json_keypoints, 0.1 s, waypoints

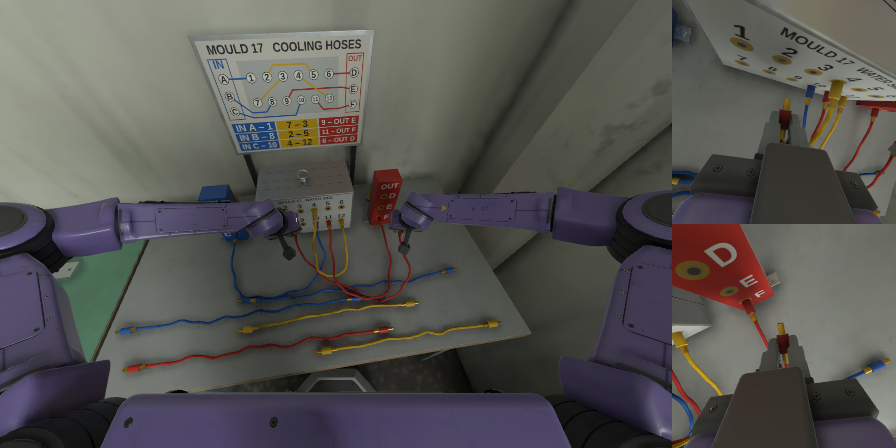R 564 -209 954, 41 -5 -91, -11 -99 1, 15. L 538 131 975, 45 -17 -87, 18 -94 28, 15. Base. Head 0 52. Camera 125 0 1538, 62 0 -79, 0 -100 0
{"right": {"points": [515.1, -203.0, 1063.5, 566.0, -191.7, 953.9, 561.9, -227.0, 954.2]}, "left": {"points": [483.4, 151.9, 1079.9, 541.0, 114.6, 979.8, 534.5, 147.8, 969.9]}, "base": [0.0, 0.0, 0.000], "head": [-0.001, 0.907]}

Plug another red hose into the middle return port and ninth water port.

{"right": {"points": [545.1, -176.7, 1067.8, 593.3, -160.7, 958.6, 595.8, -181.0, 958.6]}, "left": {"points": [503.5, 138.7, 1023.9, 558.4, 104.5, 922.4, 555.6, 123.9, 916.4]}, "base": [0.2, 0.0, 0.001], "head": [0.002, 0.905]}
